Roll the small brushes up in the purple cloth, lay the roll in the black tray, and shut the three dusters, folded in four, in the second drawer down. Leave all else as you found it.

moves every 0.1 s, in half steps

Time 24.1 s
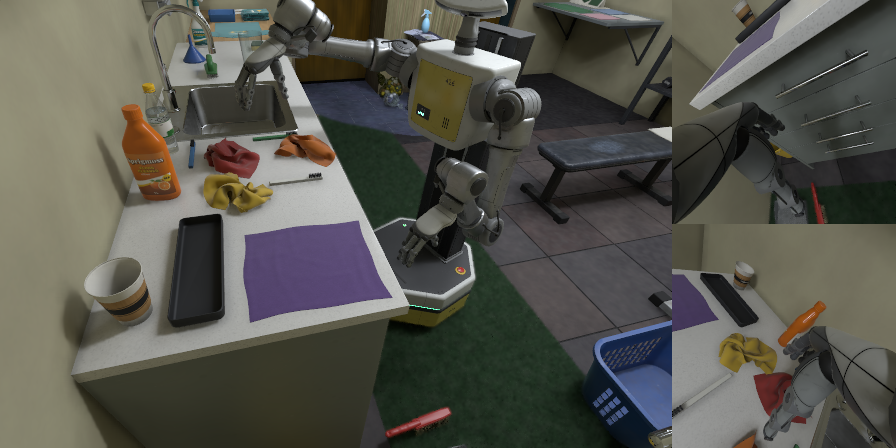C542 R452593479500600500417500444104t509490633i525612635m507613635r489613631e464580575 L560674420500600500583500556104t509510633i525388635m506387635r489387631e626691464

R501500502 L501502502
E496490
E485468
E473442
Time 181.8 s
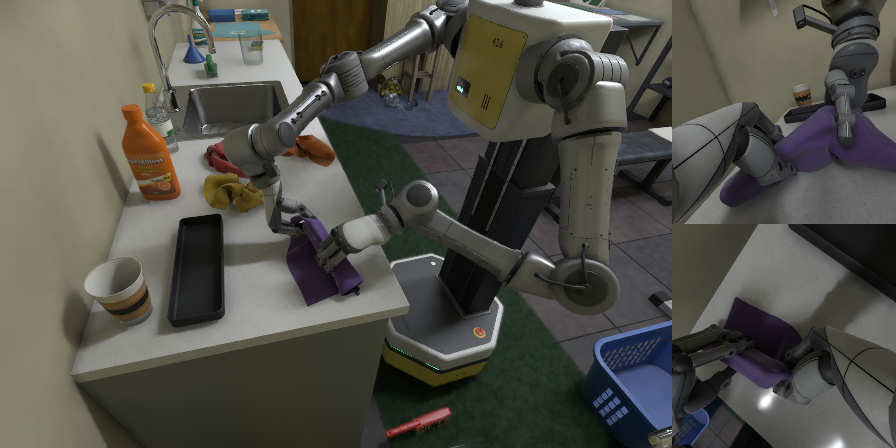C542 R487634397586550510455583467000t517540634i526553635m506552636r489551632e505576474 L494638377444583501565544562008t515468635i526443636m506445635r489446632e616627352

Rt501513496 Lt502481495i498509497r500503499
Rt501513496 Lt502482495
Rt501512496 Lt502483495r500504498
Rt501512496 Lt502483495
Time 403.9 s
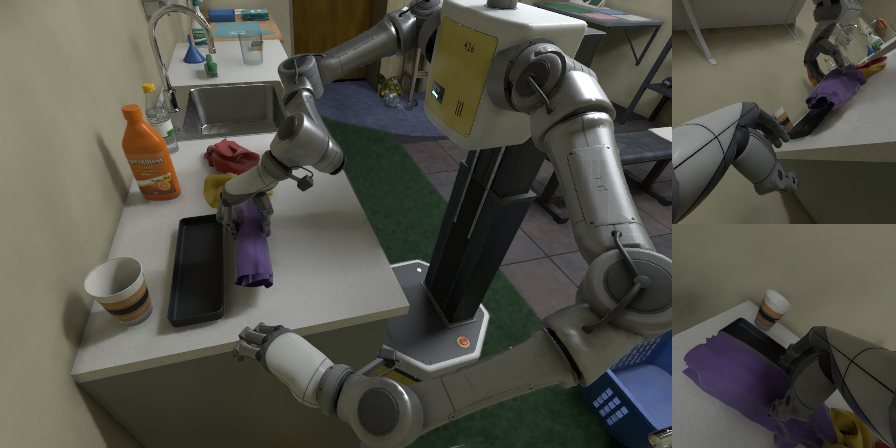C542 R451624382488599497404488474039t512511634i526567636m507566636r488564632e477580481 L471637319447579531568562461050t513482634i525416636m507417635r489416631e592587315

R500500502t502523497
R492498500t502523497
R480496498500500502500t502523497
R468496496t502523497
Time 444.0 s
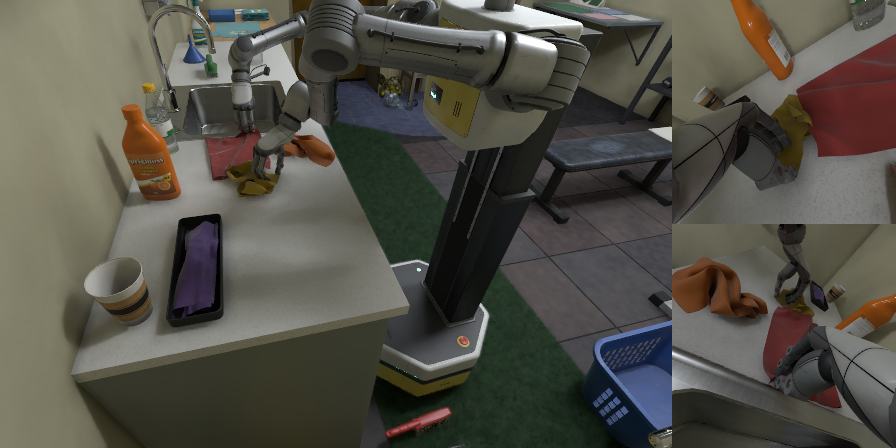C542 R425640532500600499508499400000t518547633i525560635m506558635r489554632e496562589 L452642466499600499580502560029t515472634i525426635m506426635r489425631e498539416

Rt501512495 L502506498
Rt501512495 L502508498
Rt501512495 L504508499
Rt501512495 L504508499
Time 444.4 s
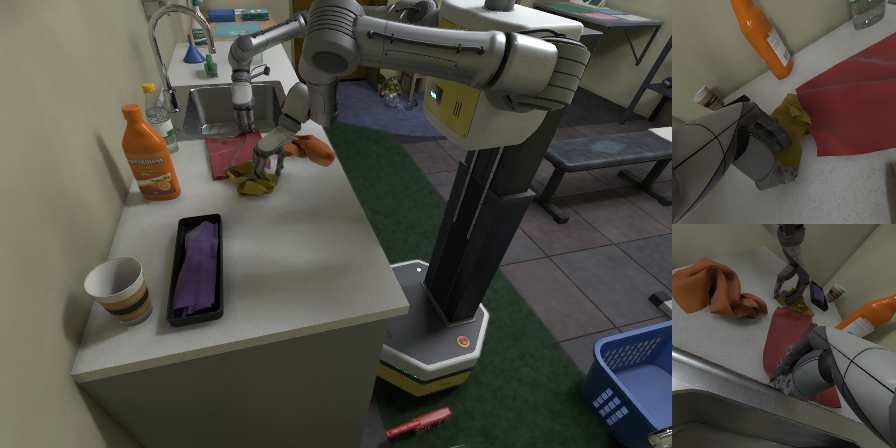C542 R425640532500600499508499400000t518547633i525560635m506558635r489554632e496562589 L452643466499600499580502560029t515472634i525426635m506426635r489425631e498539416

Rt501512495 Lt500501501
Rt501512495
Rt501512495
Rt501512495
Rt501512495 L503508496500500500500t500500501m500501500r500501500
Rt501512495 Lt500499500r500504500
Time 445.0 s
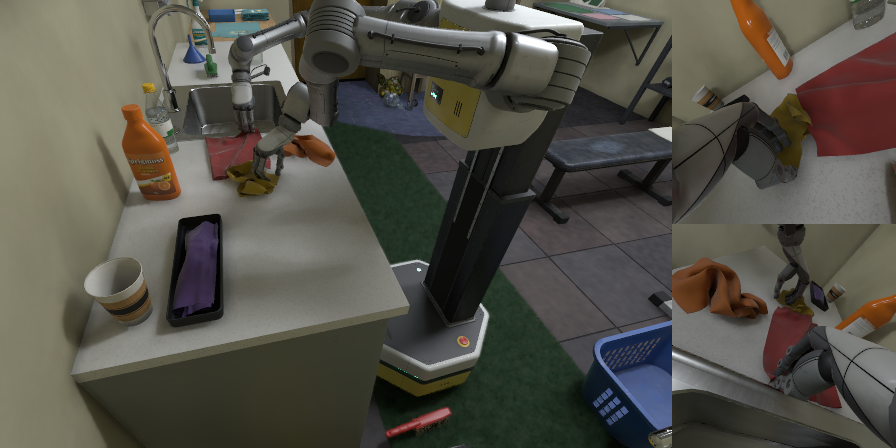C542 R425640532500600499508499400000t518547633i525560635m506558635r489554632e496562588 L452643466499600499580501560029t515471634i525426635m506426635r489426631e498539415

Rt501512495 Lt501492498i500504499m500502499r500506500
Rt501512495 L504508499t501485496i499508498m500504499
Rt501512495 L502506498t502482495i499509498m500505499r500503500
Rt501512495 Lt501488496
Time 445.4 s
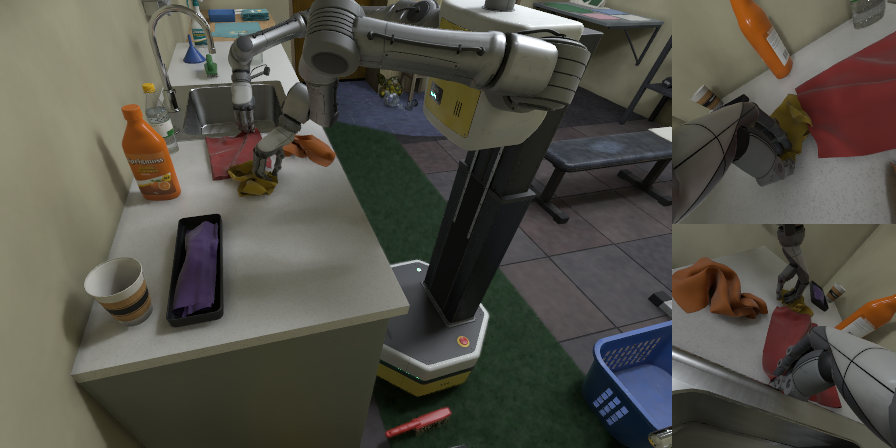C542 R425640532500600499508499400000t518547633i525560635m506558635r489554632e496562588 L452644466499600499580501560011t517459631i524433634m506431634r489431631e498540415

Rt501512495 L504504499t500494498i500504499m500503499r500502500
Rt501512495 Lt499497500i500503500m500502500r500502500
Rt501512495 L504506499t499498500r500502500
Rt501512495 L502508498t499497500i500503500m500502500r500502500
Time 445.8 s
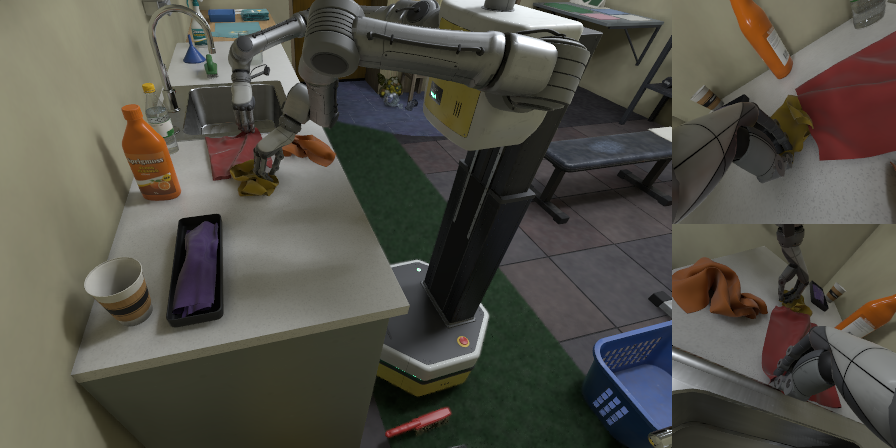C542 R425639532500600499508499400000t518547633i525560635m506558635r489554632e496562589 L452644466499600499580502560002t518453630i524437633m506434633r489434631e498540416

Rt501512495 Lt499499500i500502500r500503500
Rt501512495 L504508499t498502502i500500501m500500501
Rt501512495 Lt499502501m500500501r500502500
Rt501512495 L504510499t499496499i500503499m500502500r500502500
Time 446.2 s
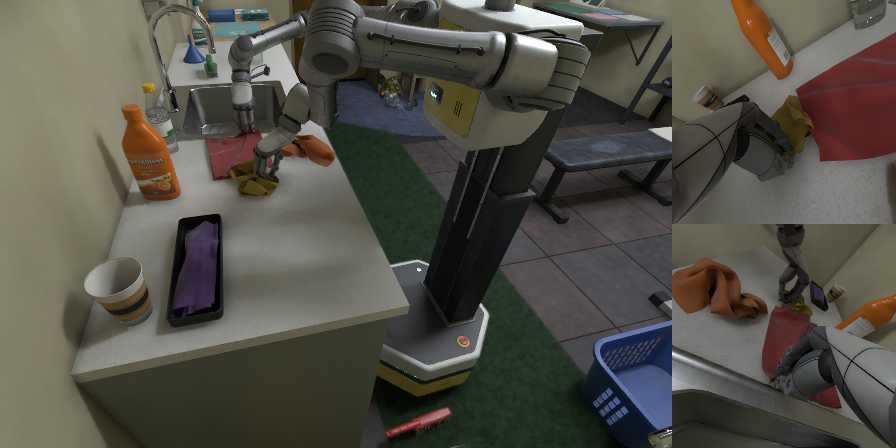C542 R425640532500600499508499400000t518547633i525560635m506558635r489554632e495562588 L452644466498600499580502560002t518455632i524438634m506435634r489437631e498540416

Rt501512495 Lt500493497i500505499m500503500r500502500
Rt501512495 L504508499t500493498
Rt501512495 Lt500493498m500502500
Rt501512495 Lt500493498r500501500
Rt501512495 Lt500492497i499505498m500503499r500502500
Rt501512495 Lt500492497
Rt501512495 L504508501t500492497
Rt501512495 Lt500492497
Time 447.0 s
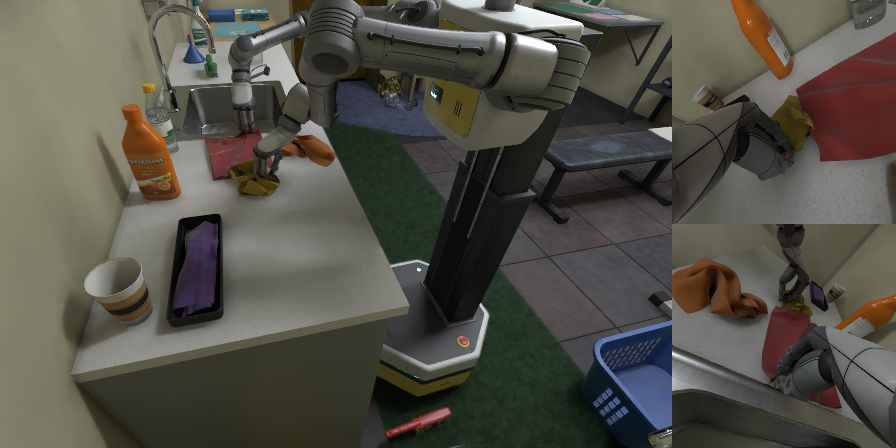C542 R425640532500600499508499400000t518547633i525560635m506558635r489554632e496562588 L452644466498600499580502560000t518454632i524439634m506438634r489440631e498540415

Rt501512495 Lt500492497i499506499
Rt501512495 Lt500492497
Rt501512495 Lt500492497
Rt501512495 L504508499t500491497
Rt501512495 L502500498500500500500t500491497m500503500
Rt501512495 L509496498500504500500t500491497r500501500
Rt501512495 L517492497500510498500t500490496i500507497m500503499
Rt501512495 L524484494500518498500t500490497i500507498m500503499
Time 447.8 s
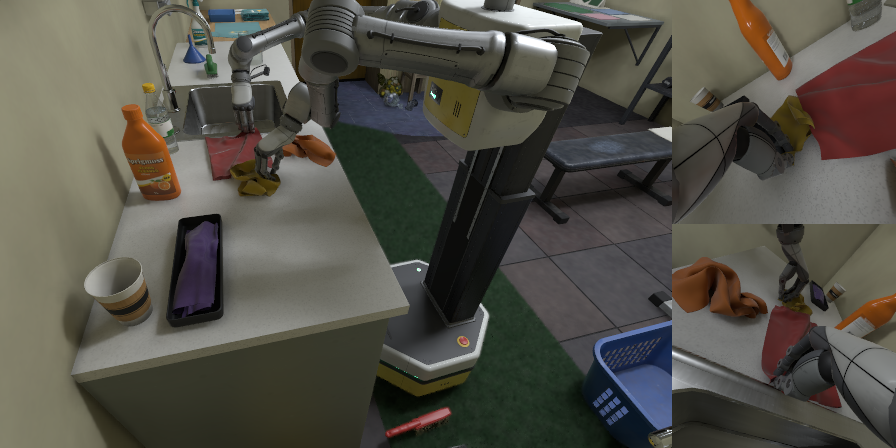C542 R425640533501600499508498400000t518547633i525560635m506558635r489554632e496562589 L453643466499600499582502557000t518454632i524439634m507439635r489441631e498539414

Rt501512495 L531478490502524498500t500490496r500501500e500480457
Rt501512495 L532478484502528500500t500490496e499490441
Rt501512495 L532486482500530500500t500489496i498508498m500504499r500501500e501492443
Rt501512495 L532490482500532500500t500489496i498508497e504486450
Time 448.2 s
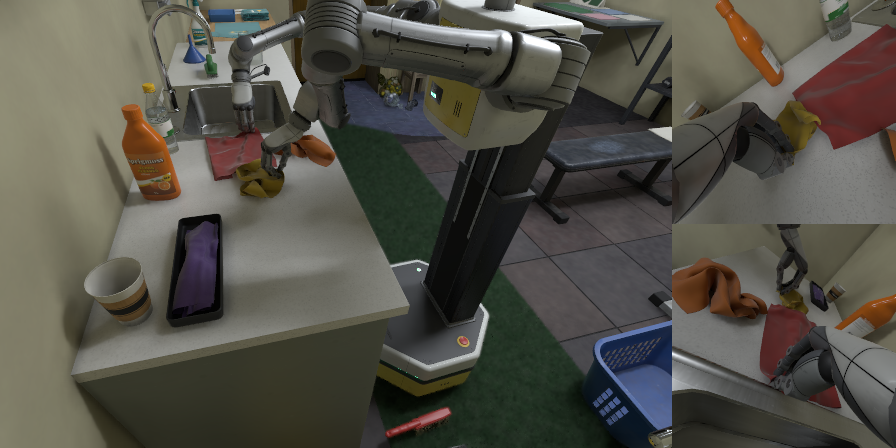C542 R425639532500600499508499400000t518547633i525560635m506558635r489554632e496562589 L459638463499600499591502541000t518454632i525439635m507439635r489442631e498536404

Rt501512495 L534492482500532500500t501489496e506478458
Rt501512495 L534492482500532498500t501488496i499508497m499504499r499501500
Rt501512495 L534492480500532498500t501488496m499504498
Rt501512495 L533492478502530500500t501488496r500501500
